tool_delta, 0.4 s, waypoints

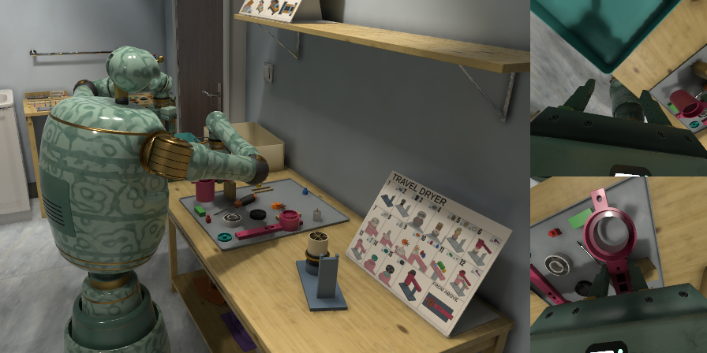R -150 681 1645, 0 100 1, -36 -1 93, 32. L -384 582 1827, 0 100 0, 84 0 -54, 80. Base. Camera 792, 1 38 93, 100 -3 0

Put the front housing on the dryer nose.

R457356461501500551490 L500500500500500500500 B500500500
